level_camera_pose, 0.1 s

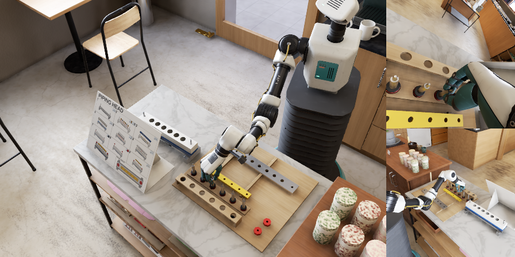R 6 1291 924, 0 100 1, -87 0 -49, 5, tips 15 34 124, 24 55 126, 6 54 125, -10 40 66, -21 39 59. Base. Camera 2160, -4 73 69, 100 6 0
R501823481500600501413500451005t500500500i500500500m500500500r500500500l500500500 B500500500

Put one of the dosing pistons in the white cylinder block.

R502822481500600501413500451000t501510497i499495499m500497498r500500497l501500497
